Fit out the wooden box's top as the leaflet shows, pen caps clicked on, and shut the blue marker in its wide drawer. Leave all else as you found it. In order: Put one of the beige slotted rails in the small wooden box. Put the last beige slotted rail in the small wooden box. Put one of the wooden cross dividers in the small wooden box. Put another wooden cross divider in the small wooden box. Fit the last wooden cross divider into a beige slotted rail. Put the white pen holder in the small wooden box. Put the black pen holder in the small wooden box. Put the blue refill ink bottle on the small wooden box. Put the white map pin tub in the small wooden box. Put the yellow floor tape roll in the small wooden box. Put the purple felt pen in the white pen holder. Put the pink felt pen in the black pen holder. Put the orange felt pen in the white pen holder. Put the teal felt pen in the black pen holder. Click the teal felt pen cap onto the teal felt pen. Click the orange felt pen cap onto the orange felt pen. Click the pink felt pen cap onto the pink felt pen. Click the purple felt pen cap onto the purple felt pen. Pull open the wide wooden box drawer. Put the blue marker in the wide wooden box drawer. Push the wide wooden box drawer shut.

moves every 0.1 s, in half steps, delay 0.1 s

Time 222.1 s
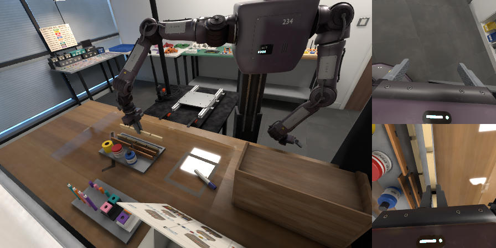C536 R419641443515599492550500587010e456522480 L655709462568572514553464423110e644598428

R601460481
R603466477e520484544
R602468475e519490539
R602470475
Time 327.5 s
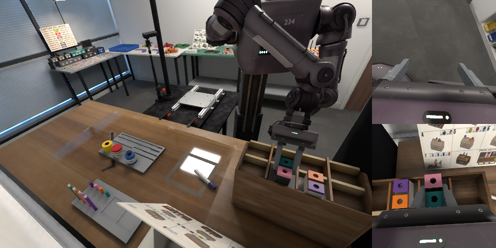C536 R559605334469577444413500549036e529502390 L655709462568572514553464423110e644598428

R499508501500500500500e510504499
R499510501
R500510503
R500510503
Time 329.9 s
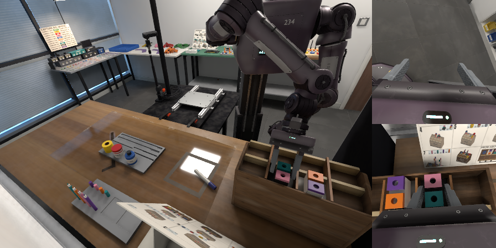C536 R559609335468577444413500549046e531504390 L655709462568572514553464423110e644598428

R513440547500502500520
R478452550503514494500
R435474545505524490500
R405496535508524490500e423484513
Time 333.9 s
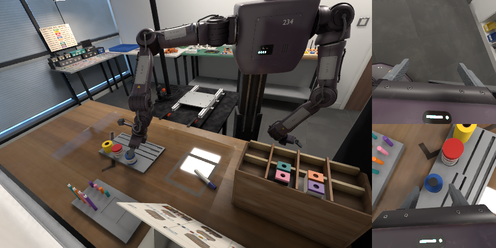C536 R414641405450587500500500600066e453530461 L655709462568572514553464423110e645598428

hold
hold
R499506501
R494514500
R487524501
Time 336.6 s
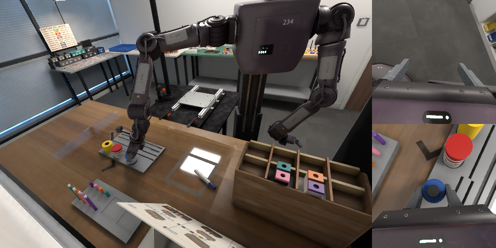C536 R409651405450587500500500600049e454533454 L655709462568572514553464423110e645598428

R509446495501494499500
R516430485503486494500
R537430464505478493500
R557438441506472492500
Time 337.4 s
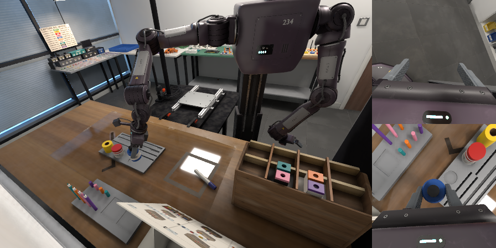C536 R424629389459591492473496596049e453529460 L655709462568572514553464423110e645598428

R582464439502474493500
R585464439502476493500
R585466439503476494500e506492444
R588466439502476496500e510488442
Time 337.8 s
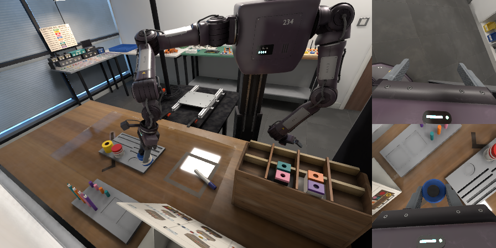C536 R442621374466593487454496589049e454529451 L655709462568572514553464423110e645598428

R589466441500476494500e514486444
R591468445500476494500e511490444
R592468447499476496500
R593470448500478497500
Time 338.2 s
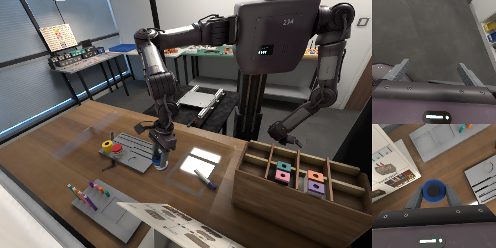C536 R461614360472594482438497579049e457526439 L655709462568572514553464423110e645598428

R595468450500478497500
R596468451499476496500
R596470454497476497500
R597470455497476497500e534488442
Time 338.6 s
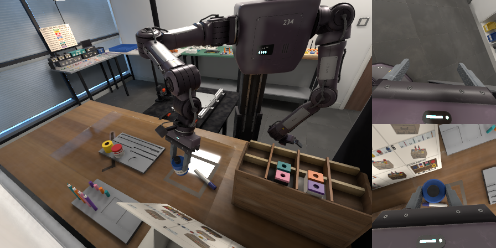C536 R482608349479595477425499566049e462525426 L655709462568572514553464423110e645598428

R598470457497478497500e540474443
R598470457496478498500e544466444
R598472460496476498500
R600470461496476498500
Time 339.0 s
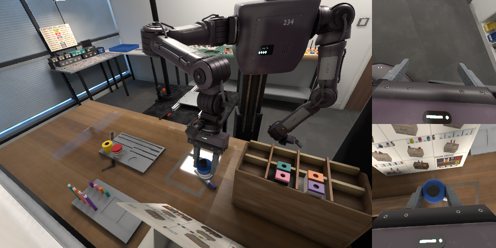C536 R503602339485595472415501552049e470520414 L655709462568572514553464423110e645598428

R601472465497478500500
R601472465496478498500
R604474466496476498500
R604476468494476500500e563486456
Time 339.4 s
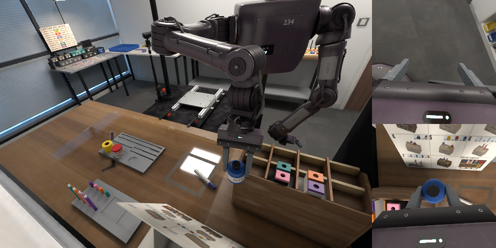C536 R525596330491594468407503536049e481517404 L655709462568572514553464423110e644598428

R603476471494478500500
R603474474494478500500
R605478476493476501500
R606480477493476501500
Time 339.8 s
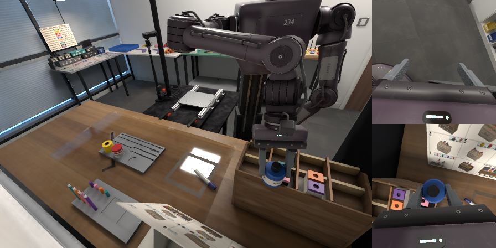C536 R548592323497593464402504519049e495515395 L655709462568572514553464423110e645598428

R604482478492476500500
R606486480492474500500
R607492484491474502500
R606500486489474502500
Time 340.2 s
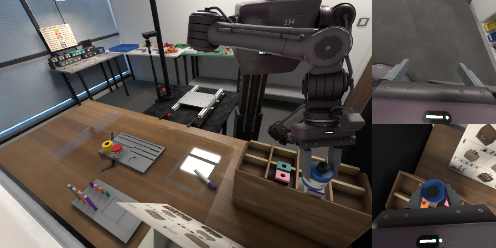C536 R572588317504591459400504499049e510514389 L655709462568572514553464423110e645598428

R595514489489472502500
R575524494489474502500
R544528498490482501500
R515526502494488500500
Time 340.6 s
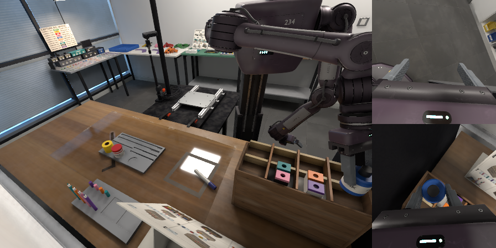C536 R593591314511588453402501479049e524516387 L655709462568572514553464423110e645598428

R499514501497494500500
hold
hold
hold
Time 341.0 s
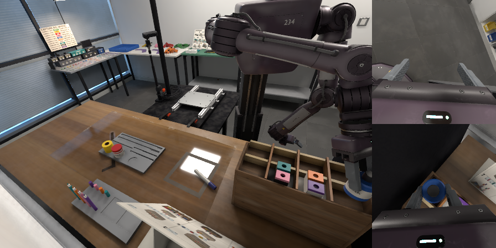C536 R595595314513586451404500474049e525518387 L655709462568572514553464423110e645598428

hold
hold
R496498504
R494498505
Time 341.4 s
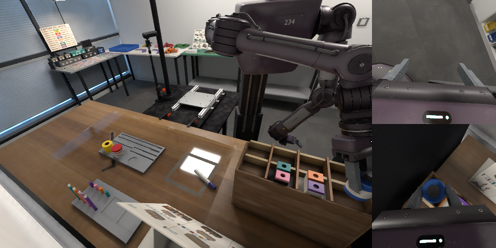C536 R595595314513586452404500474049e525518387 L655709462568572514553464423110e645598428

hold
hold
hold
R498508504
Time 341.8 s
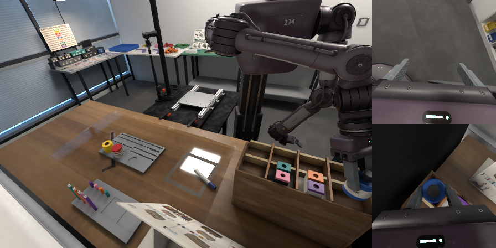C536 R595595314513586452404500474049e524518387 L655709462568572514553464423110e645598428

R498520504
R498536504
R499546501
R499544501
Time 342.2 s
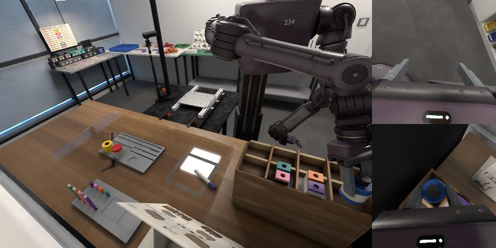C536 R595602314513587452403500474049e525521386 L655709462568572514553464423110e645598428

R498532504
R498522504
R498512504
hold
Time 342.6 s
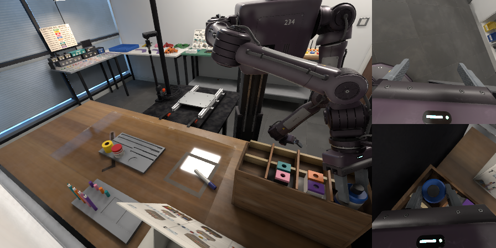C536 R595609314513586452403500474049e526525386 L655709462568572514553464423110e645598428

hold
hold
R500498503500500500510
hold
hold
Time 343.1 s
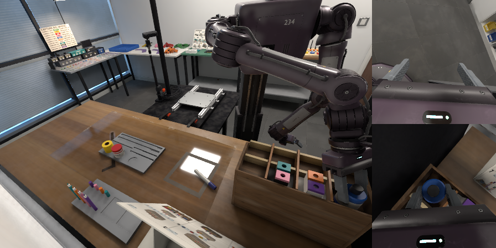C536 R595609314513587452404500474049e526526386 L655709462568572514553464423110e645598428

R497498503
R497496503
R495488510
R495474518
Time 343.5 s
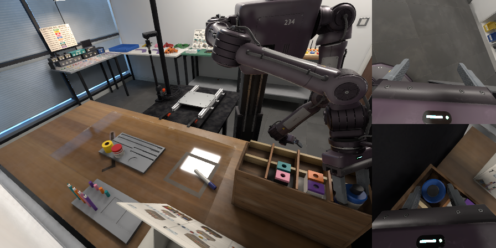C536 R595609314513587452404500474059e526526386 L655709462568572514553464423110e645598428

R491450529
R480434540503502500513
R451442547506514500500
R421460547509524498500
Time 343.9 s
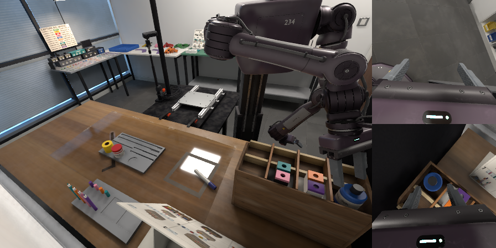C536 R592598321512587452403500476059e520520387 L655709462568572514553464423110e645598428

R403482545509526498500
R393498540509524498500
R392508538507522499500e426494526
R395512539508522500500e426500532
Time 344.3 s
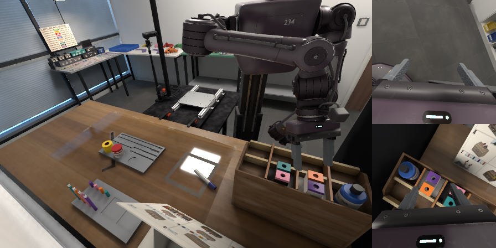C536 R571595330505589456400503494072e504518391 L655709462568572514553464423110e645598428

R396512537506520500500e429506535
R397516539506520500500e427508542
R397516539506520500500e434508543
R399516540504520502500e438506548
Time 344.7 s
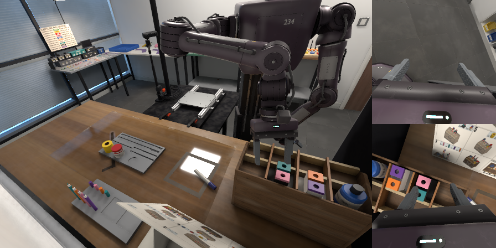C536 R547598338499591459401503510072e487518399 L655709462568572514553464423110e644598428

R399518540504518502500 Le500500497
R402520540504518502500
R402520540503520500500
R402522543503520500500
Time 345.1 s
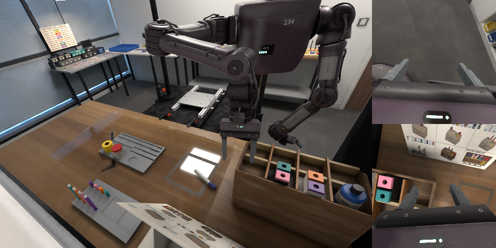C536 R525602346493592462403502524072e473519411 L655709462568572514553464423110e644598428

R403520545504518502500
R403520545504518502500
R406520545501518501500
R404522546501520501500
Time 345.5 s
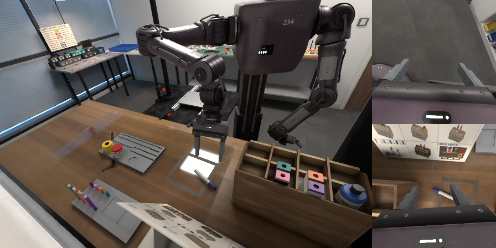C536 R503607356487593466408501538072e462523427 L655709462568572514553464423110e644598428

R406522548501520501500
R408522548501518501500
R408522548500518503500
R405522550501520504500
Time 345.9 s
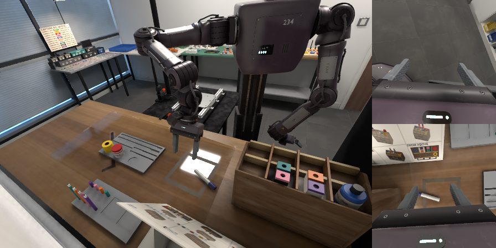C536 R481613366482593469414500551072e455526444 L655709462568572514553464423110e644598428

R408520551500520503500
R410522552500518503500
R411522554500518503500
R409522555500520503500
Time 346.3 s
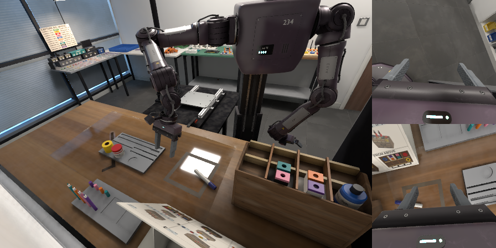C536 R460618377476593472422499563072e453528460 L655709462568572514553464423110e645598428

R409522555498520504500
R411524556498520504500e509506551
R412524558498520504500
R415522558498520504500
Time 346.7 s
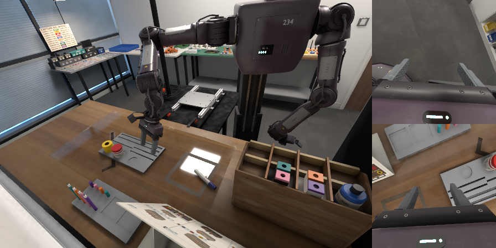C536 R440624389470592476433498574072e454529473 L655709462568572514553464423110e645598428

R415522561498520504500
R415522561496522504500
R416524562496522504500
R417526564497522506500e505504517
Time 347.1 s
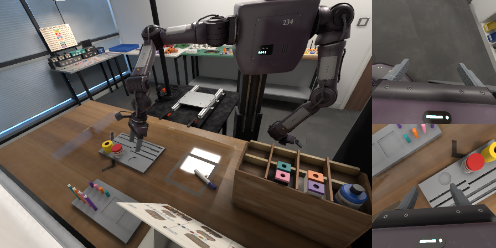C536 R420629402464591480446497584072e456529480 L655709462568572514553464423110e645598428

R417526564495522507500e505506512
R419526562495524507500e500502503
R426530559495524507500e498502491
R437530549495524507500e493498480
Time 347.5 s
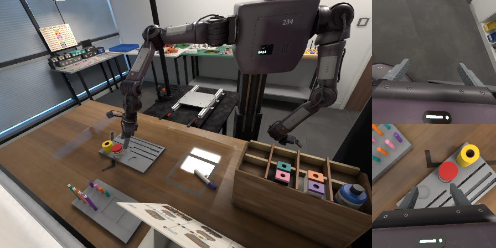C536 R401636416457589484462498593072e456529483 L655709462568572514553464423110e645598428

R457520530494518505500e491492475
R481512515496512504500
R495504507
hold
